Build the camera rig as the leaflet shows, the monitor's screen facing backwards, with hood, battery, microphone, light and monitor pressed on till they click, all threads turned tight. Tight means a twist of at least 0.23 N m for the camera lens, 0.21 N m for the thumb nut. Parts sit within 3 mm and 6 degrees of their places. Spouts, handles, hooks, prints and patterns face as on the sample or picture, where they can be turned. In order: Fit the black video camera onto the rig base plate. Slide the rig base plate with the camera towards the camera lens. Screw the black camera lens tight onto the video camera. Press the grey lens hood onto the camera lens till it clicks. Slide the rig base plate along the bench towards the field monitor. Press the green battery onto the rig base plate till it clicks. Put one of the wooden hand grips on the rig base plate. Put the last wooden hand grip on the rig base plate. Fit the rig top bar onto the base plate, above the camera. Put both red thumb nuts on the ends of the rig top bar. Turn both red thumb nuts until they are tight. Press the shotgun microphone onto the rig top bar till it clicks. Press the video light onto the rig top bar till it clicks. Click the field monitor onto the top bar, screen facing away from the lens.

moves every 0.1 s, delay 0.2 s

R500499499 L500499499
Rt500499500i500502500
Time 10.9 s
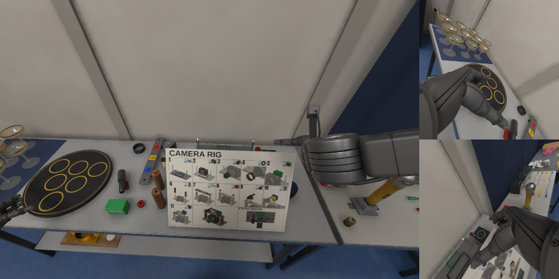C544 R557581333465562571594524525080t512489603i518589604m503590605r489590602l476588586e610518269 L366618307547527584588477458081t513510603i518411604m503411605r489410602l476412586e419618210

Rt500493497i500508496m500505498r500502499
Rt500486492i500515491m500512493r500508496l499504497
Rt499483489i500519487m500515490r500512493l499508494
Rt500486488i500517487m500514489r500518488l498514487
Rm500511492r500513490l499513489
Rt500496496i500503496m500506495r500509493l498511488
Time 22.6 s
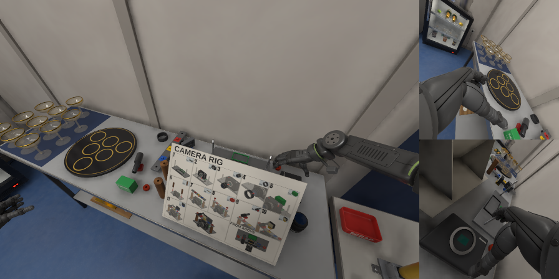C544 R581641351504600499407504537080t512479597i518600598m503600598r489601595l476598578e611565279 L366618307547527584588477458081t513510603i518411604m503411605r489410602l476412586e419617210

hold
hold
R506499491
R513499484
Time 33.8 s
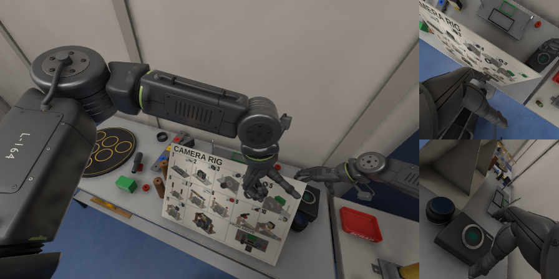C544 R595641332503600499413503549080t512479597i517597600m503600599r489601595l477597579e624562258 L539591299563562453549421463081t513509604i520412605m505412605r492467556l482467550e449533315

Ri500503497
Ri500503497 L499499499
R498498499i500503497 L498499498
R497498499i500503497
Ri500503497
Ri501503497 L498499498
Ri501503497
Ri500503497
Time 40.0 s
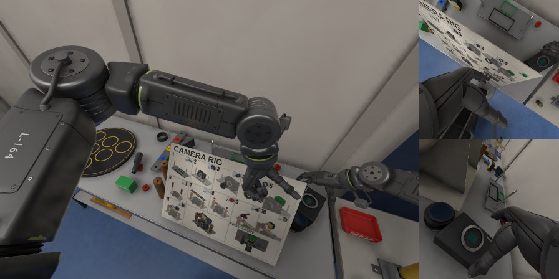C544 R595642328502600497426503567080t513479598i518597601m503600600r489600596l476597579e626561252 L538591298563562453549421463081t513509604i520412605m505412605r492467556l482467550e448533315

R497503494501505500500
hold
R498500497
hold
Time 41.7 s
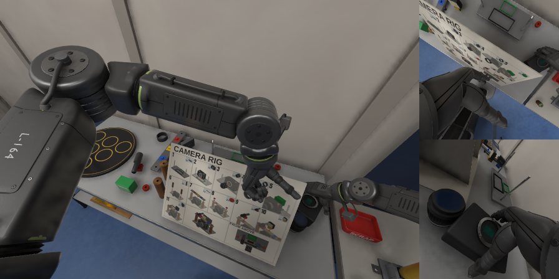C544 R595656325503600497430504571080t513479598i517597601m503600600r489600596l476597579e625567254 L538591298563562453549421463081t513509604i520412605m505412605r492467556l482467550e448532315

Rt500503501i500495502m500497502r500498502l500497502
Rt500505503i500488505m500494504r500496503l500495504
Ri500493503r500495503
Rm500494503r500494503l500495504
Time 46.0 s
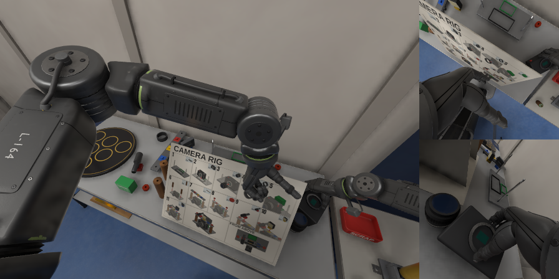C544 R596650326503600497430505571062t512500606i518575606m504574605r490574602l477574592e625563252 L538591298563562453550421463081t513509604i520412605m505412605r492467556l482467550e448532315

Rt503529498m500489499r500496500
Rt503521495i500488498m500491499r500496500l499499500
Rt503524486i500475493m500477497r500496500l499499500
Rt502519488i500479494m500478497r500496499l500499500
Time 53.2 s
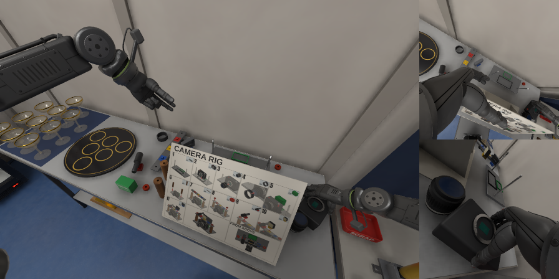C544 R602654324506599510434496575080t513491604i517587605m503584605r489584602l477579590e627565247 L473565355580553472520432430081t513509604i520412605m505412605r492467556l482467550e393541293

R501500506500506500500
R502500509500509500500
R503500510500510500500
R504500510500511499500
R504500510500511499500
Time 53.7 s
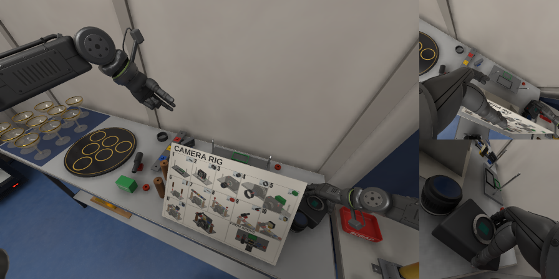C544 R602654326506599509439496579080t513491604i518587605m503584605r490584602l477579590e627565249 L473565355580553472520432430081t513509604i520412605m505412605r492467556l482467550e394541294

R504500510500511499500
R504500510500511500500
R504500510500511500500
R504500510500511500500
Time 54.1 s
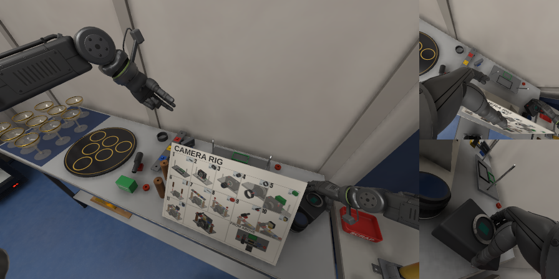C544 R603654329507599509448496585080t513491604i518587605m504584605r490584602l477579590e626562253 L473565355580553472520432430081t513509604i520412605m505412605r492467556l482467550e394541294

R502500509500511500500
R501500509500511499500
R497501508500511499500
R494500507500511499500
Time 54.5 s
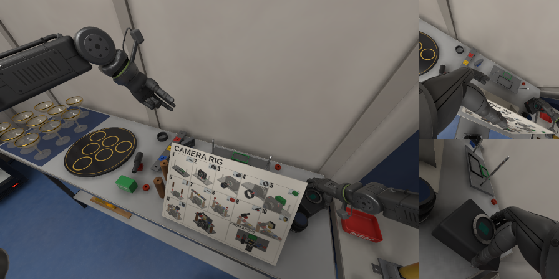C544 R604654332508599508458496591080t512491604i518586605m503584605r490584602l477579590e626564253 L473565355580553472520432430081t513509604i520412605m505412605r492467556l482467550e394541293

R491500506500511499500
R488500505500512500500
R486500504500512500500
R485500504500511500500
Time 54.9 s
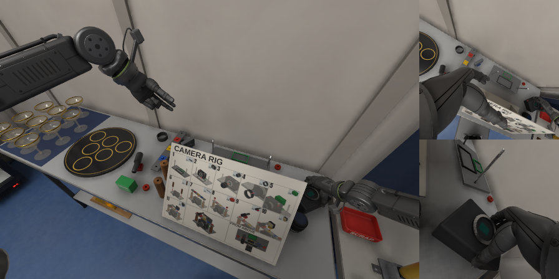C544 R602654334509599507469496595080t512491603i517586605m503584605r489584602l477579590e625568253 L473565355580553472520432430081t513509604i520412605m505412605r492467556l482467550e393541293

R484500503500511499500t501526504i500487503
R484500503500511499500
R484500503500511500500
R484500504500511500500
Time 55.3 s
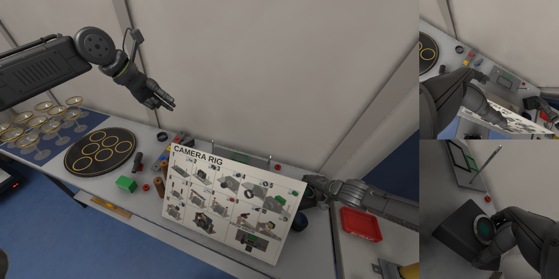C544 R597654336510599506482496598080t510489603i517586605m503583605r489584602l477579590e624571253 L473565355580553472520432430081t513509604i520412605m505412605r492467556l482467550e393541293

R485500504500510500500t504528504i500488502m501490500
R485500503500509500500
hold
R493500500500504500500
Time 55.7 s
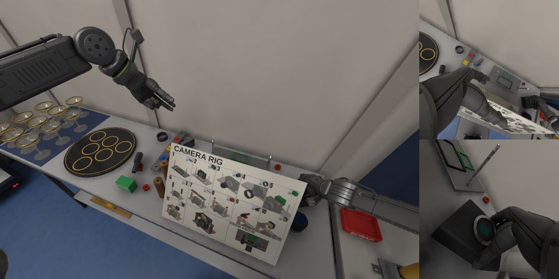C544 R594654337510599505492496600080t510490603i517585605m503583606r489584602l477579590e623574255 L473565355580553472520432430081t513509604i520412605m505412605r492467556l482467550e393541293

Rt504527504i500490502m500488500r500495501
hold
hold
hold
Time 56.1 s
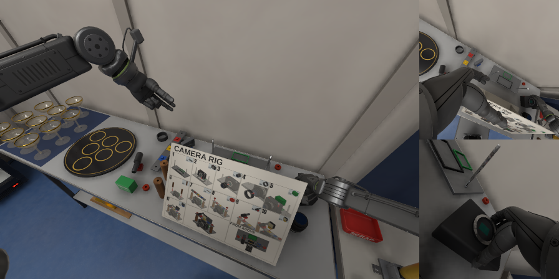C544 R592654337511599505496496600080t512490603i517585605m503584606r489584602l477579590e623575256 L473565354580553472520432430081t513509604i520412605m505412605r492467556l482467550e393541293

hold
hold
Rt500526504 Li499499500m499500500r500503509l500501504
Lt500501500m499499500r498490533l501500521
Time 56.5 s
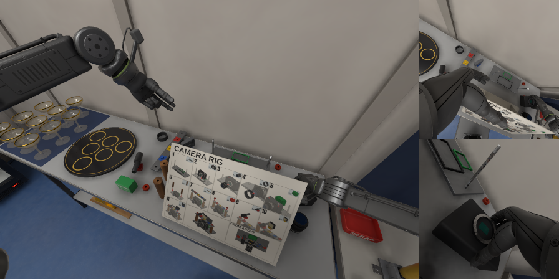C544 R592654337510599504497496600080t514491604i517586605m503584606r489584603l477579590e623575256 L473565354580553472520432430081t513509604i520412605m505412605r492467556l482467550e393541293

Rt498525504 Li498499500m498498500r498460545l498480538
Lt500501500r497445534l493451533
Lr499458514l493447514
Rt497526504r501496501 Lr501479500l496467499
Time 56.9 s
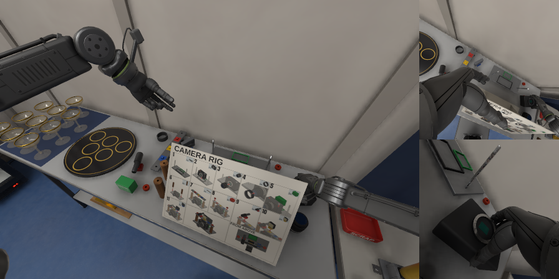C544 R591654337510599504497496600080t514490603i517586605m503584606r489584603l477579590e623575256 L473565354580553472520432430081t513510603i518412605m504411605r489446598l481460582e394541293

Lr501490498l500488495
Ll501495497
R500500499
R499500500500499500500 Ll500498499 B500500498
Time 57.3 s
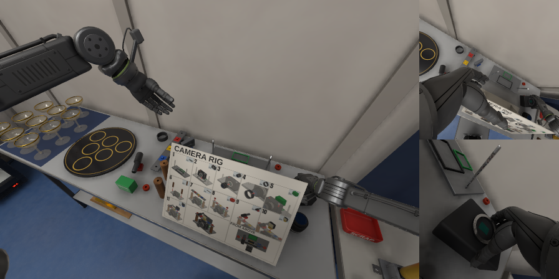C544 R591654337511599504497496600080t513490604i517586605m503584606r490585603l477579590e623575256 L473565354580553472520432430081t513510603i518411604m503410605r490412602l476415587e394541293

R497500501 B500500497
R496500502 B500500496
R494500503500499500500 B500499495
R493500504500498500500 B500499493
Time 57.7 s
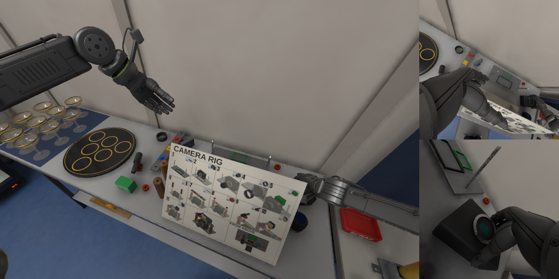C544 R591654338511599504496497600080t513490604i517586605m503584606r490585603l477579590e622575256 L473565354580553472520432430081t513510603i518411604m503410605r490410602l476412586e394541293

R492500505 B500500492
R491500506501498500500 B500500491
R488500507501497500500 B500499490
R487501507501497500500t497525504 B501499489
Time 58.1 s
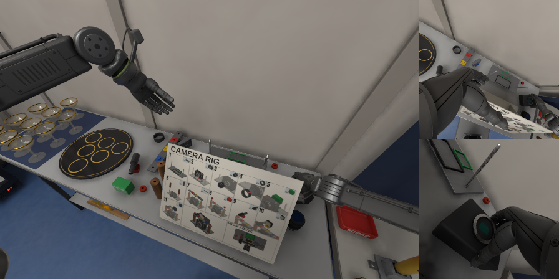C544 R588654339510599504494497600080t513490604i517586605m503584606r490585603l477579590e621576258 L473565354580553472520432430081t513510603i518411604m503410605r490410602l476412586e394541293

R486500508500497500500 B501499488
R485500509500496500500e492501515 B500499486
R483501510500496500500 B500499485
R482501510501496500500 B500499485
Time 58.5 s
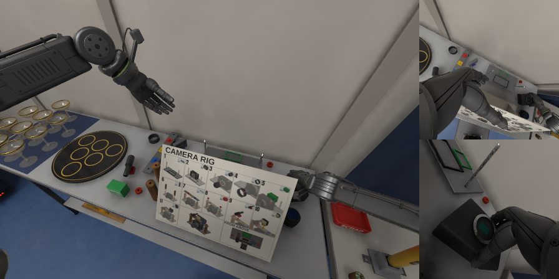C544 R584654342510599504491497600080t512489603i517586605m503584606r490585603l477579590e620576261 L473565354580553472520432430081t513510603i518411604m503410605r490410602l476412586e394541294

R480501510501496500500t499525504r500496501 B500499484
R479501511501495500500 B500499483
R477500511500495500500 B501499482
R476500511500495500500 B501499481
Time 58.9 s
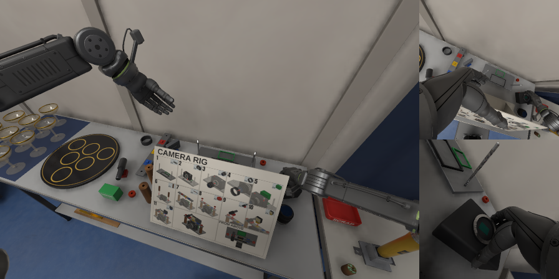C544 R579655346511599505487497599080t512490603i517586605m503584606r490585603l477579590e617578266 L473565354580553472520432430081t513510603i518411604m503410605r490410602l476413586e394541294

R475500512500495500500 B500499480
R474500512500494500500 B500498480
R472500512500494500500 B500498479
R471500512500494500500 B501499478
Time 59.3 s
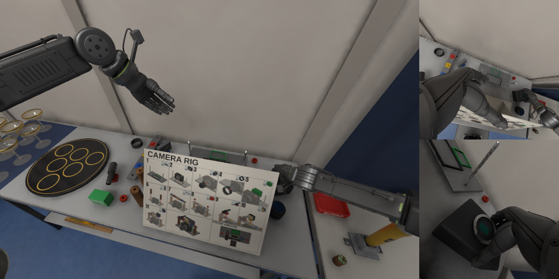C544 R571654349510599505481497598080t512491604i517586605m503584606r490585603l477579590e613579270 L473565354580553472520432430081t513510603i518411604m503410605r490410602l476413586e394541294

R471500512500494500500e482502521 B501499477
R469500513500494500500e481502521 B500498477
R469500513500494500500e480502521 B500498477
R468500512500494500500e479503520 B500499477
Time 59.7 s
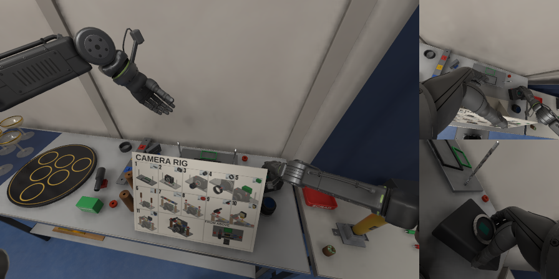C544 R561655354510599506475497597080t512490603i517585605m503584606r490585603l477579590e608580276 L473565354580553472520432430081t513510603i518411604m503410605r490410602l476413586e395541294

R467500511500493500500e479503519 B501499476
R466500511500493500500e477504519 B501498475
R465500511500493500500e477503518 B501498475
R465500510500494501500e476504517 B500498475
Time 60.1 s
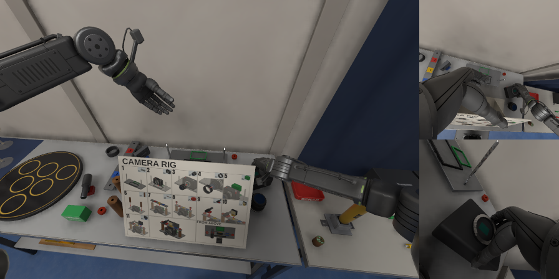C544 R551654358510599507468497595080t512490603i517585605m503584606r490585603l477579590e602581283 L473565355580553472520432430081t513510603i518411604m503410605r490410602l476413586e395541294

R465500508500493500500e476501517 B500498475
R464500508500493500500 B500498475
R464500507500493500500 B501499475
R464500507500493500500t500524503i500490502m500487500 B501499475
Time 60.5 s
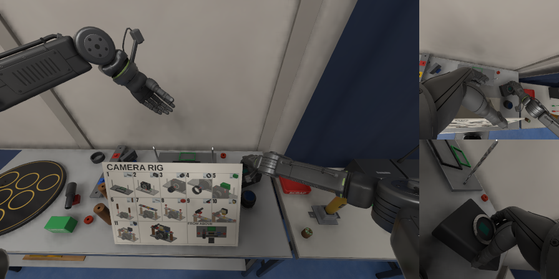C544 R538654361509599507460497592080t512490603i517585605m503584606r490585603l477579590e594582289 L473565354580553472520432430081t513510603i518411604m503410605r490410602l476413586e394541293

R464500507500494500500 B500498475
R464500506500494500500 B500498476
R465500504500494500500 B500498476
R464500504500493500500 B501499476
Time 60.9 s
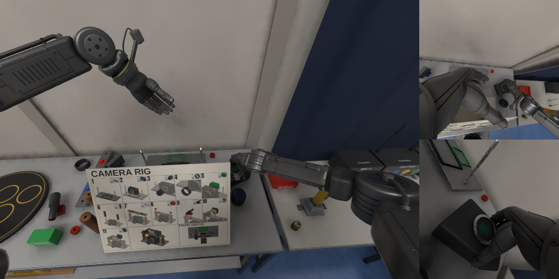C544 R527654364508599508454496589080t512491603i517585605m503583606r490584603l477579590e586583293 L473565354580553472520432430081t513510603i518411604m503410605r490410602l476413586e394541293

R464500503500493500500e472499512 B501499476
R465500503500493500500 B500499476
R466500502500494500500 B500498477
R467500501500494500500 B500498478
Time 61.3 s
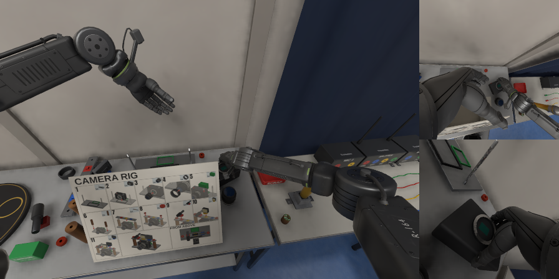C544 R516654365507599509447496585080t512491603i517585605m503583606r490584603l477579590e578583296 L473565354580553472520432430081t513510603i518411604m503410605r490410602l476413586e394541293

R468500500500494500500 B501498478
R468500500500494500500 B501499478
R469500500500495500500 B500499479
R470500499499495500500 B500499480
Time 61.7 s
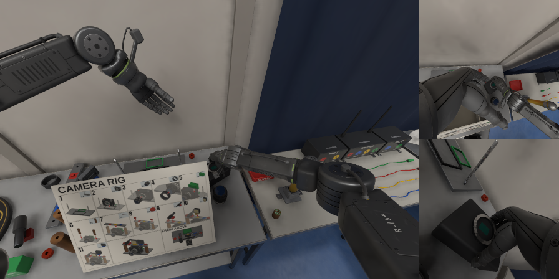C544 R506654366507599510442496581080t512491603i517585605m503583606r490584603l477579590e570583298 L473565354580553472520432430081t513510603i518411604m503410605r490410602l476413586e394541294

R471500498500495500500 B500499481
R473500497500495500500 B501499482
R474500498500495500500e475498503 B500498483
R475500498500495500500 B500498483
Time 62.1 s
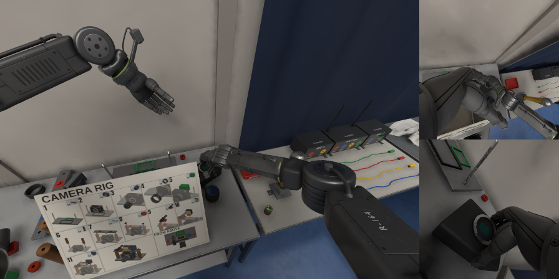C544 R497654366506599510437496578080t512491603i517585605m503583606r490584603l477579590e563584299 L473565354580553472520432430081t513510603i518411604m503410605r490410602l476413586e394541294

R477500497500496500500 B500499484
R479500497500496500500 B501500485
R480500497500496499500 B501499486
R481500497 B500499487
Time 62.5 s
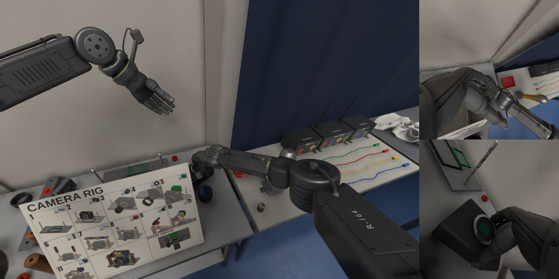C544 R488655365505599511433496574080t512491603i517585605m503583606r490584603l477579590e556584301 L473565354580553472520432430081t513510603i518411604m503410605r490410602l476413586e394541293

R483500497500497500500 B500499489
R485500496500497500500 B500499490
R486500497 B500499491
R488500497499498500500 B500500492
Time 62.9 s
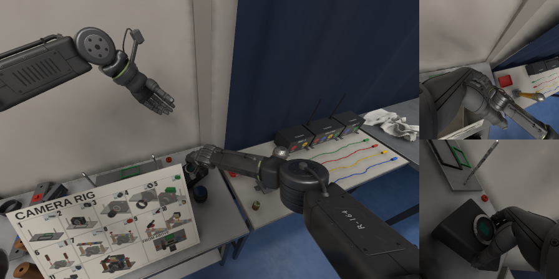C544 R483655365505599511431496572080t512491603i517585605m503583606r490584603l477579590e551584300 L474565354580553472520432430081t513510603i518411604m503410605r490410602l476413586e394541293

R489500497499498500500 B500500493
R491500498 B500500494
R493500498500499500500t500524504i501492502r499497500 B500500495
R495500498 B500500496
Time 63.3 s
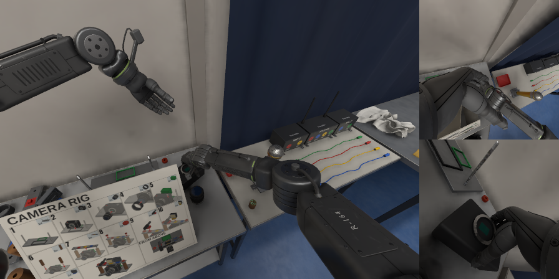C544 R478655364505599510429496570080t512491603i517585605m503583606r490584603l477579590e547584300 L474565354580553472520432430081t513510603i518411604m503410605r490410602l476413586e394541293

R497500498500499499500
R498500498
hold
R500500498500500500500
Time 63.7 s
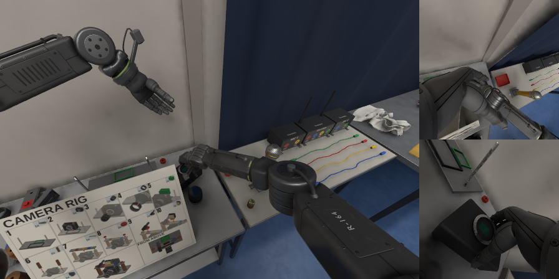C544 R477654364505599510428496569080t512490603i517585605m503583606r489584603l477579590e545584300 L474565354580553472520432430081t513510603i518411604m503410605r490410602l476413586e394541293

hold
Rt500524504r500496501
R501500499
hold
hold
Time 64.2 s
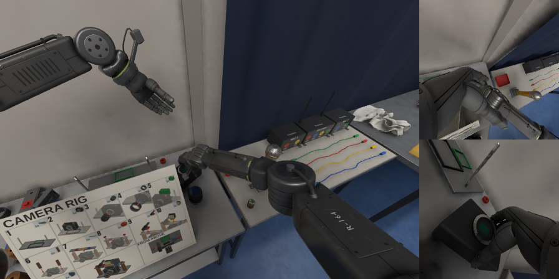C544 R476654364505599510428496569080t512490603i517585605m503583606r489584603l477579590e545584300 L474565354580553472520432430081t513510603i518411604m503410605r490410602l476413586e394541293

R501499498501500501500 L499511501498500501500t500499501i500502501m500502500r500502500
R502498497503500503500e509506498 L498525503496500502500t500496501i500504501m500501500r500503500l500502501
R503497496506501506500 L496541506493501504500t500485503i500509502m500504500
R505496495508502508500e524516494 L495553508491501505500t500496501i500502500m500501500l500501501
R506496493511502511500 L494561508489501506500t500502500i500497500m500501500
R508496492513502513500 L493566509488501506500
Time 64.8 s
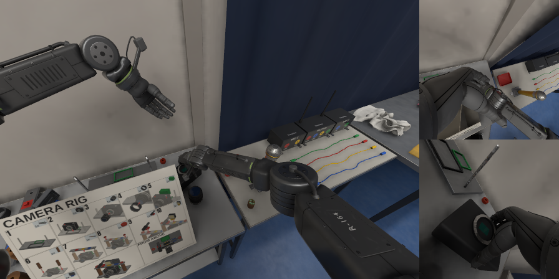C544 R477654363502599514428492569080t512490603i517585605m503583606r489584603l477579590e550586299 L473573356579553469521429433075t513503605i517418606m503413605r490413602l476414587e396544295

R508496491515502515500 L493568509488501507500e518519518
R508496491517502516500 L492569510488501507500
R509496490517502517500 L492569510488501507500
R511497489518501517500 L492569510488501507500
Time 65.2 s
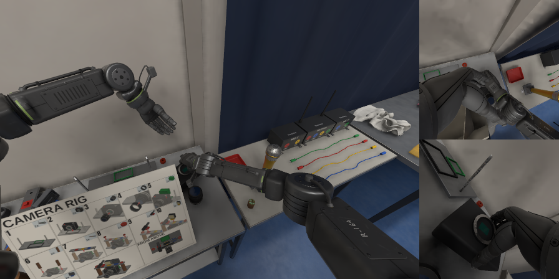C544 R478652362489596527432473569080t512490603i517586605m503583606r489584603l477579590e560596294 L470594359575553461525422442081t513507604i518413605m503413605r490413602l476414587e400551300

R511498489518501517500e513545457 L492569509488502507500
R511499490517500516500e505544454 L493568509489501507500
R510500490515500514500e497540454 L493564508490501506500
R509501491513500512500e491536456 L495559506493501505500
